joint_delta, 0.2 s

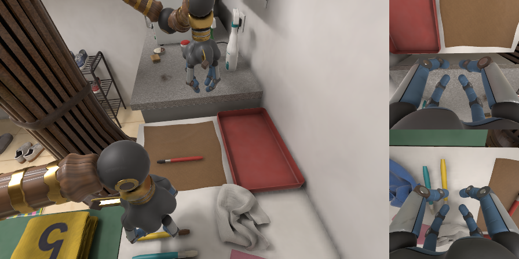R joints 60 65 -99 96 64 -85 -31, 659 -340 886, -1 0 -100, 33 94 0, 43, tips 0 -32 179, 31 0 179, 0 31 179, -31 0 179. L joints 39 49 -71 108 52 -115 122, 637 137 1010, 0 0 -100, -36 -93 0, 39, tips 0 30 179, 29 0 179, 0 -29 178, -30 0 179. Torso joints 450. Base. Camera 834 -444 1419, -26 62 -74, 94 33 -5

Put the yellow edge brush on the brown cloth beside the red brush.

R506495496484495510483501t500501500i500500500m500500501r500500501 L500500500500500500500499t500500499i500500500m500500500r500500500 B500500500
